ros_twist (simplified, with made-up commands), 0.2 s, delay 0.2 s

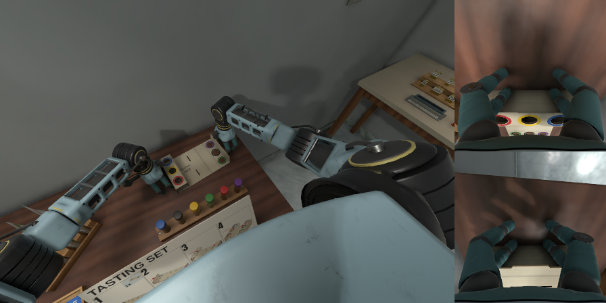R 510 -283 795, 0 -3 -100, -100 -4 0, 45, tips 19 -30 131, 19 31 131, -19 30 131, -19 -30 131. L 499 16 798, 1 -14 -99, 100 4 0, 69, tips 19 42 131, 19 -43 131, -19 -42 131, -19 42 131. Base. Camera 113 -38 1472, 45 -29 -84, -54 -84 0

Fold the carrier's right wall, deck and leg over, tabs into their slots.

right_twist: {linear: {x: 0.000, y: 0.026, z: -0.002}, angular: {x: 0.00, y: 0.00, z: 0.00}}
right_gripper: {position: 0.045}
right_thumb: {thumb_x: 0.000, thumb_y: 0.000, thumb_z: 0.000}
right_index: {index_x: 0.000, index_y: 0.000, index_z: 0.000}
right_middle: {middle_x: 0.000, middle_y: 0.000, middle_z: 0.000}
right_ring: {ring_x: 0.000, ring_y: 0.000, ring_z: 0.000}
left_twist: {linear: {x: 0.000, y: 0.000, z: 0.000}, angular: {x: 0.00, y: 0.00, z: 0.00}}
left_gripper: {position: 0.068}
left_thumb: {thumb_x: 0.000, thumb_y: 0.000, thumb_z: 0.000}
left_index: {index_x: 0.000, index_y: 0.000, index_z: 0.000}
left_middle: {middle_x: 0.000, middle_y: 0.000, middle_z: 0.000}
left_ring: {ring_x: 0.000, ring_y: 0.000, ring_z: 0.000}
cmd_vel: {linear: {x: 0.000, y: 0.000}, angular: {z: 0.00}}
